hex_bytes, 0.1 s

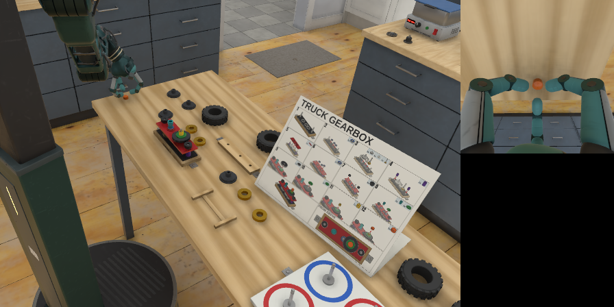R -367 815 1359, 0 100 0, -100 0 -5, 31, tips 0 -24 137, 20 12 136, -21 12 137. Base. Camera 836, 3 63 78, 100 -5 0

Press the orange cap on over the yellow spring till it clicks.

7FC7FE8337F380980DC94800800800800800800800800800800800800
